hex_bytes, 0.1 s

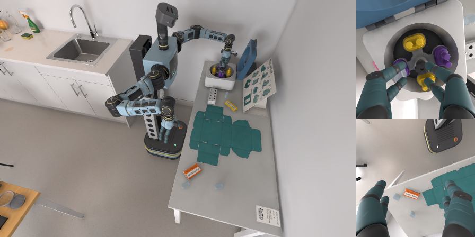R -52 823 545, 0 100 0, 56 0 83, 112, tips 19 -66 131, 19 66 131, -19 66 131, -19 -66 131. L 405 919 1332, 1 100 -1, -53 0 -85, 36, tips 18 26 131, 19 -26 131, -19 -26 131, -19 26 131. Base. Camera 1094, -1 79 61, 100 1 0

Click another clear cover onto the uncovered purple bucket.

8008008008008008000008008008008008008008008008008008008008628878078027F88E3AD9800800800800800800800800800800800800800800800
